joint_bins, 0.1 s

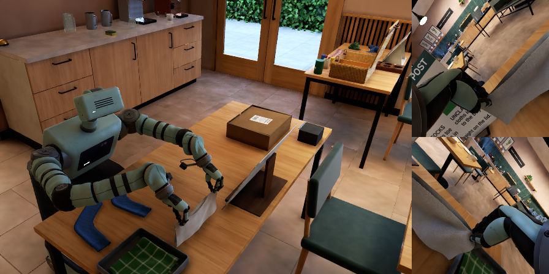R joints 113 49 -66 77 83 -87 81, 761 -109 131, 14 0 -99, 99 0 14, 0, tips 14 26 105, 18 38 104, 4 36 104. L joints 100 39 -39 75 72 -103 77, 762 101 130, 13 0 -99, -99 0 -13, 0, tips 13 -23 104, 17 -34 102, 4 -33 102. Torso joints 54. Base. Camera 1289 -777 968, -48 72 -50, 83 56 2

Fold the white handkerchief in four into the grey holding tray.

128 126 128 123 128 129 125 0 128 128 128 128 128 128 128 128 128 130 127 128 123 127 131 125 0 128 128 128 128 128 128 128 128 128 128 128 128 128
